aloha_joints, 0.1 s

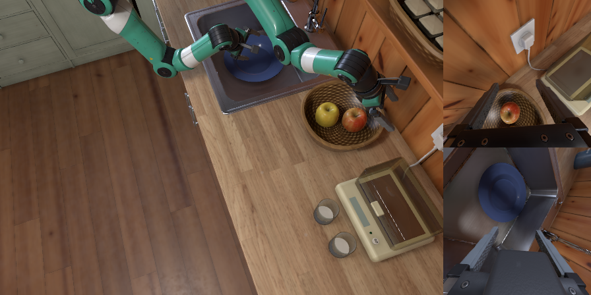R joints -63 20 114 -143 106 48, 58 226 991, -37 55 -75, -42 61 67, 80. L joints 13 60 68 149 100 26, 533 456 1118, 25 59 -77, 82 -55 -15, 80. Torso joints 554. Base. Camera 880 -99 1940, -44 9 -89, 31 95 -6
[0.235, 1.047, 1.187, 2.593, 1.744, 0.461, 1.00, -1.099, 0.342, 1.984, -2.490, 1.850, 0.840, 1.00, 0.554, 0.000, 0.000, 0.000]

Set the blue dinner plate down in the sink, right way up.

[0.236, 1.046, 1.188, 2.594, 1.744, 0.460, 1.00, -1.100, 0.350, 1.991, -2.486, 1.858, 0.859, 1.00, 0.554, 0.000, 0.000, 0.000]
